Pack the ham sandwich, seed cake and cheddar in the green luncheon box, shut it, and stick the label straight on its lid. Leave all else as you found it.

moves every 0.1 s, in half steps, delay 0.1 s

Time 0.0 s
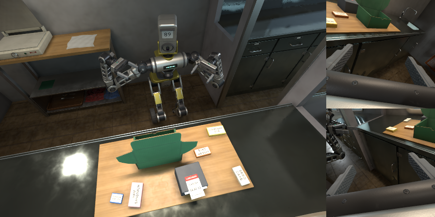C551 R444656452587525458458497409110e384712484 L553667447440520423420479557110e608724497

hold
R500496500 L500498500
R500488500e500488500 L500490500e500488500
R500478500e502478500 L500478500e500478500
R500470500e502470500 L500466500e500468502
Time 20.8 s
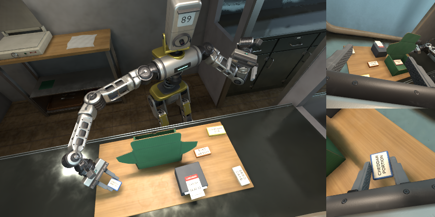C551 R438685293564573474463500407040e408641377 L585617390464520409407479532110e624674453

R517460595502480500500e462460569
R531464592499480496500
R544466589498482491500
R557470584499482489500
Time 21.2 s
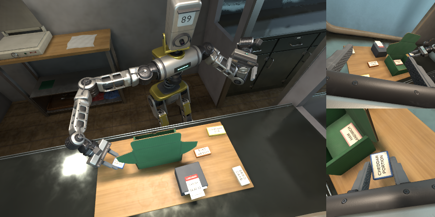C551 R444676316567572484478499402040e398629396 L585617390464520409407479532110e624674453

R570474575499482487500
R583482564499482487500
R590488553499482489500
R595492542500482492500
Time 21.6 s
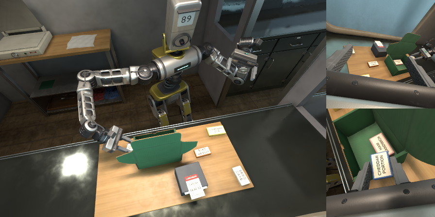C551 R459672329574567492490500401040e397627402 L585617390464520409407479532110e624674453

R599496533502482492500
R601504525501480496500
R600506519500480500500
R600510511500480502500
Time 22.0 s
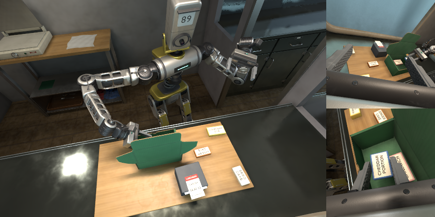C551 R481672336576564503504500400040e398629396 L585617390464520409407479532110e624674453

R596510505499480504500
R578510503499484504500
R558508500499488504500
R531504500
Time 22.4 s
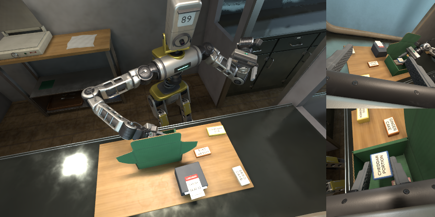C551 R500674338574566513517500402040e405637381 L585617390464520409407479532110e624674453

hold
hold
hold
R500528500
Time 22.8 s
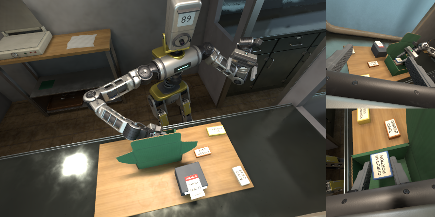C551 R502674338573567514519500402040e408639378 L585617390464520409407480532110e624674454

R500558500
R500574500
R500578500
R498570500
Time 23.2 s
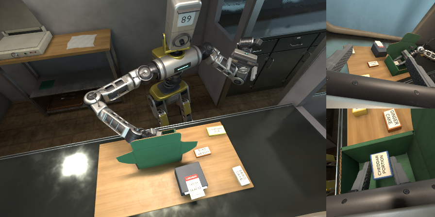C551 R502689338573567514519500402040e408641377 L585617390464520409407479532110e624674454

R498554500
R500534502
R500518500500500500513
R500508500
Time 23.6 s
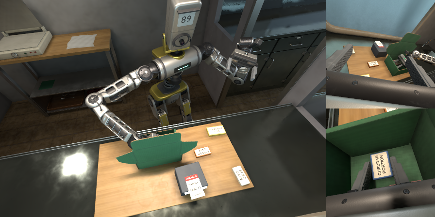C551 R502697338573567514519500402045e409643376 L585617390464520409407479532110e624674454

hold
hold
hold
R500472500
R500440500
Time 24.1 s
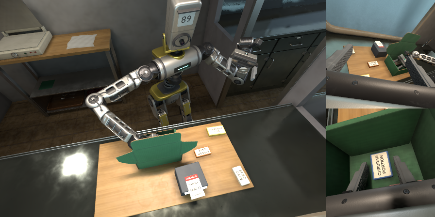C551 R502698338573567514519500402053e409643376 L585617390464520409407479532110e624674454

R500416500
R500408500
R500420500
R500440500
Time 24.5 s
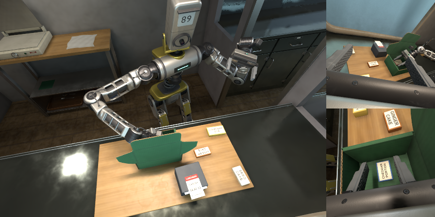C551 R502679338573567514519500402053e408639378 L585617390464520409407479532110e624674454

R500468500
hold
R502500500
hold
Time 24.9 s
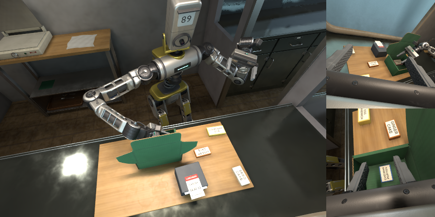C551 R502673338573567514519500402053e408639378 L585617390464520409407479532110e624674454

R500500500 B500500499
B500500493
B500500483
B500500471
R498500500 L498500500 B500500459
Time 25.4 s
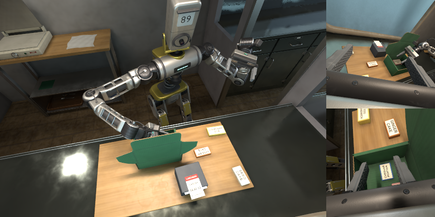C551 R499673338573567512517500401053e406639380 L583617388462520410408479534110e624674451

B500500448
R498500500 L498500500 B500500440
B500500433
R498502501 L498500500 B500500428
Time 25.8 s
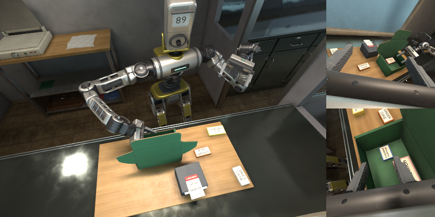C551 R480673341574567501502500400053e395639397 L571617378449520417414479548110e621674434

B500500425
B500500425
B500500426
B500500429
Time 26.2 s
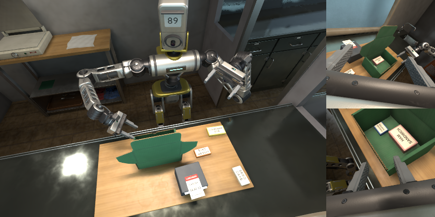C551 R454673351573567484479500402053e383639425 L550617366431520430427479566110e611674409

B500500435
B500500443
B500500451
R502498499 B500500461
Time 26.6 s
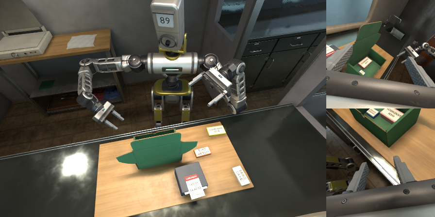C551 R431673366568567469458500409053e378639456 L528617359418520447444479580110e596674386

L502500499 B500500473
R502500499 B500500485
L504500501
L502500500
